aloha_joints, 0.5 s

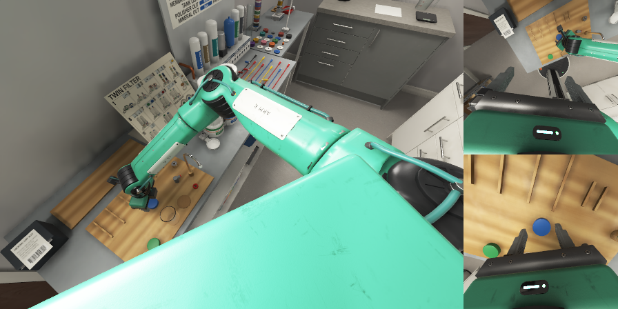R joints 82 -9 -123 83 -102 50 36, 469 171 57, 8 14 -99, 89 -46 0, 60. L joints -10 129 34 123 132 -84 46, 403 300 548, 0 0 -100, 0 -100 0, 110. Torso joints 831. Base. Head -25 57. Camera 119 -27 749, 49 -24 -84, -43 -90 0
[-0.175, 2.252, 0.587, 2.151, 2.310, -1.462, 0.807, 1.00, 1.428, -0.153, -2.150, 1.440, -1.777, 0.869, 0.634, 0.54, 0.831, 0.000, 0.000, 0.000, -0.444, 0.989]

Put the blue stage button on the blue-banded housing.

[-0.175, 2.251, 0.586, 2.151, 2.310, -1.462, 0.808, 1.00, 1.350, -0.147, -2.134, 1.386, -1.836, 0.884, 0.608, 0.54, 0.831, 0.000, 0.000, 0.000, -0.443, 0.988]
